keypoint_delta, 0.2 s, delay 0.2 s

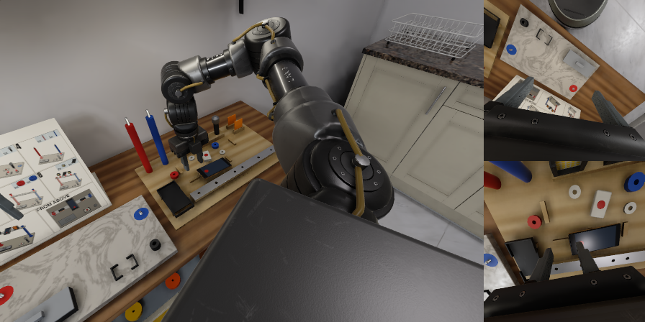R -164 531 515, -2 100 0, 73 1 69, 44. L -419 329 147, 0 100 0, -47 0 -88, 110. Base. Head -62 45. Camera 614, 0 71 70, 100 0 0

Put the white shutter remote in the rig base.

R517523583494501515515499483 L500500500 B500500500 E500500
